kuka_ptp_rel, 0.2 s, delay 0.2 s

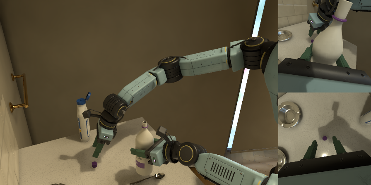R joints 65 46 -78 67 -120 59 -138, 608 -400 993, 39 -11 -91, -26 -96 1, 50. L joints 58 -5 -88 68 -157 15 -142, 475 -270 1058, 39 -85 -34, -91 -42 2, 62. Torso joints 453. Camera 760 305 1588, -39 -81 -44, -90 44 0

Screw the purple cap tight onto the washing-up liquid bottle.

R: PTP_REL {A1 -1.48, A2 -3.22, A3 -0.22, A4 -6.07, A5 0.44, A6 -3.26, A7 -2.18}
L: PTP_REL {A1 -0.03, A2 0.02, A3 0.04, A4 0.07, A5 -0.05, A6 0.05, A7 0.00}
L: GRIP(52.4)
